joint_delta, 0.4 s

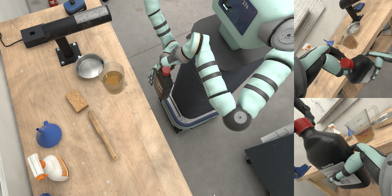R joints 65 27 -121 98 -28 -83 -117, 386 41 942, 20 97 -14, 98 -20 0, 81, tips 13 -10 103, 18 88 104, 4 89 106. L joints 61 42 -61 131 76 -114 113, 383 55 1074, 0 0 -100, -97 26 0, 31, tips 14 -16 104, 19 -60 105, 3 -60 106. Torso joints 371. Camera 664 433 1875, -18 -33 -93, -91 41 3

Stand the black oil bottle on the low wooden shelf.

R505616447584428473546500t500500500i500501500m500500500 L501501501501503499501485t501470490i498519494m501512496
